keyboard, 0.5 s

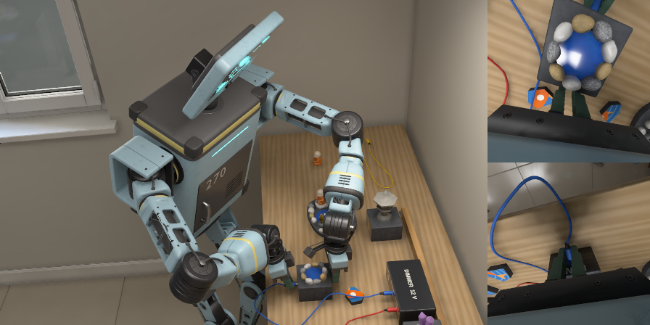R 1 1362 1194, 29 96 0, -1 0 100, 11. L 137 1353 1200, -4 100 0, -10 0 99, 14. Base. Camera 1398, -6 60 80, 99 10 0

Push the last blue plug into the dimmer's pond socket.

R> x11 L> a3
